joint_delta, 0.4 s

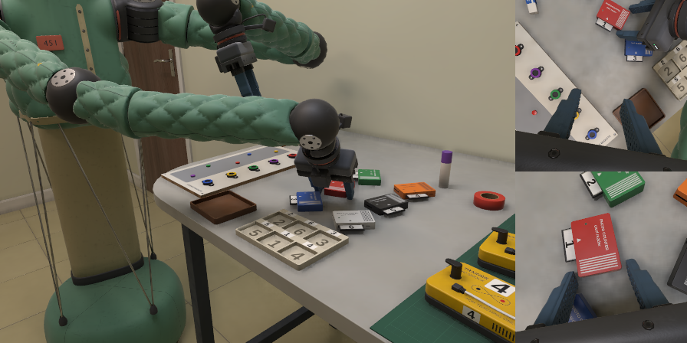R joints 69 -21 -65 30 -93 80 -80, 839 430 817, -32 48 -82, 83 55 0, 59. L joints 65 57 -60 123 65 -110 104, 689 326 1006, 21 23 -95, 75 -67 0, 48. Torso joints 659. Camera 1453 -57 1141, -84 42 -33, 46 88 -5

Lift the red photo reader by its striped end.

R498503501504500497498477
